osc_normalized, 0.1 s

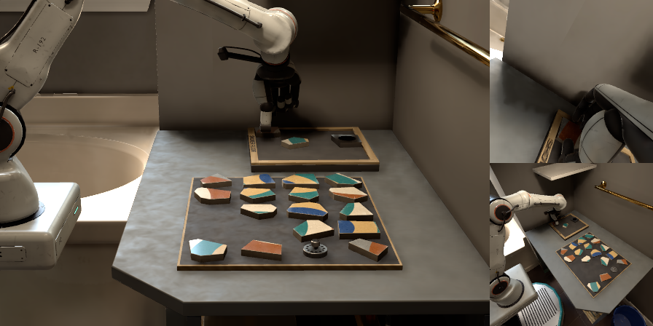R 602 342 32, 0 1 -100, 9 100 0, 24, tips 24 35 155, 24 98 156, 9 62 105, -14 57 92, -30 55 84. Base. Camera 520 -1418 535, 2 95 -32, 100 -2 0

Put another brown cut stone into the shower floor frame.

[-0.002, -0.042, 0.050, 0.000, 0.000, 0.000, 0.73, 0.000, 0.000, 0.000, 0.000, -0.007, -0.003, 0.000, 0.000, 0.000, 0.000, 0.000, 0.000, 0.000, 0.000, 0.000, 0.000, 0.000, 0.000]
